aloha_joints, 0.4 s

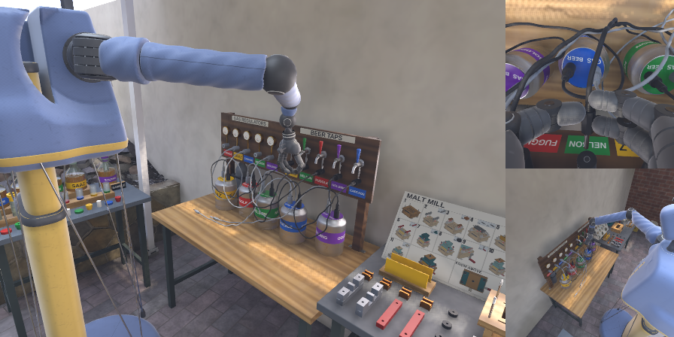R joints 86 46 -102 89 -68 -10 37, 865 -357 356, 17 0 -99, -7 100 -2, 4, tips 0 -16 158, 15 8 161, -15 14 161. Torso joints 937. Base. Camera -211 -1355 845, 61 73 -31, 77 -63 2
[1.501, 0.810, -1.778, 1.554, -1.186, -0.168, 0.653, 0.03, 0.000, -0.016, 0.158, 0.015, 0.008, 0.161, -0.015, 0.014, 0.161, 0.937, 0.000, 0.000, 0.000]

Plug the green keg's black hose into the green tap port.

[1.497, 0.804, -1.777, 1.543, -1.179, -0.176, 0.653, 0.00, 0.000, 0.004, 0.146, 0.015, -0.011, 0.150, -0.015, -0.003, 0.151, 0.937, 0.000, 0.000, 0.000]
